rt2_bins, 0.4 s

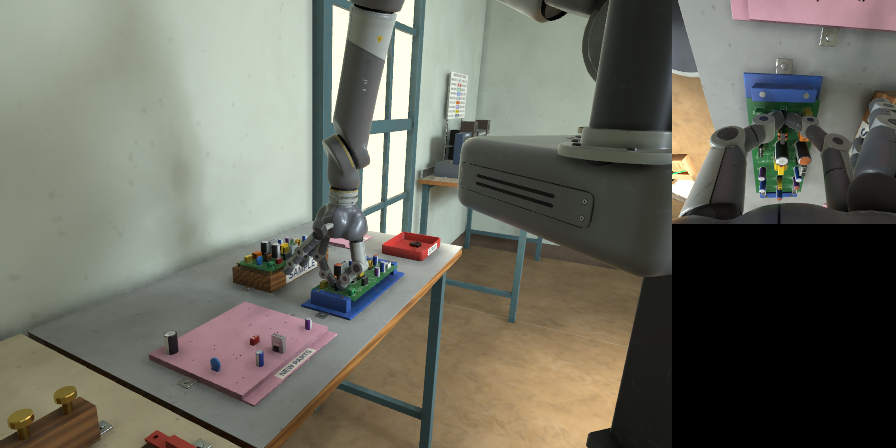R 536 206 49, 4 4 -100, 72 70 5, 0, tips 0 -11 175, 30 114 166, 0 11 176, -30 113 166. Base. Camera -321 455 419, 93 -26 -26, -27 -96 1

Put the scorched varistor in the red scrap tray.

0 128 128 132 128 128 128 255 128 129 128 128 120 133 128 128 128 128 120 133 128 128 128
